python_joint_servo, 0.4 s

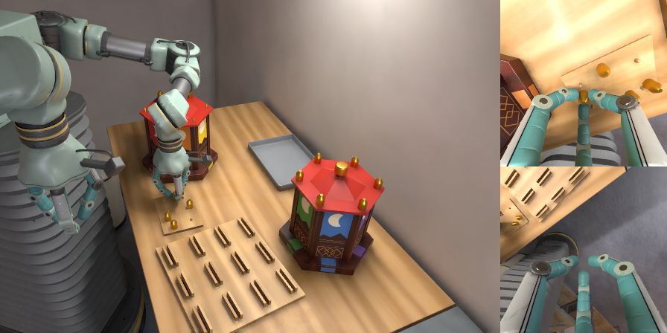R joints 117 50 -101 98 -113 122 -61, 480 -298 280, 0 0 -100, -40 -92 0, 17, tips 0 -17 146, 14 8 147, -14 9 146. L joints 80 24 -92 103 -133 104 0, 462 68 31, -1 0 -100, 67 -74 0, 17, tips 0 17 146, 15 -8 147, -14 -8 147. Torso joints 352. Base. Camera 849 -642 713, -20 78 -60, 96 28 4
right.servo_j([2.051, 0.879, -1.754, 1.716, -1.978, 2.124, -1.064])
right.gripper.move(0.017)
right.move_thumb(0.000, -0.017, 0.146)
right.move_index(0.014, 0.008, 0.147)
right.move_middle(-0.014, 0.009, 0.146)
left.servo_j([1.390, 0.415, -1.605, 1.799, -2.324, 1.816, -0.008])
left.gripper.move(0.017)
left.move_thumb(0.000, 0.017, 0.146)
left.move_index(0.015, -0.008, 0.147)
left.move_middle(-0.014, -0.008, 0.147)
torso.move(0.352)
base.move(0.000, 0.000, 0.000)

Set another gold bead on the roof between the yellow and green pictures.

left.servo_j([1.386, 0.416, -1.607, 1.801, -2.327, 1.813, -0.005])
left.gripper.move(0.000)
left.move_thumb(0.000, -0.002, 0.137)
left.move_index(-0.008, 0.005, 0.132)
left.move_middle(0.010, 0.006, 0.131)
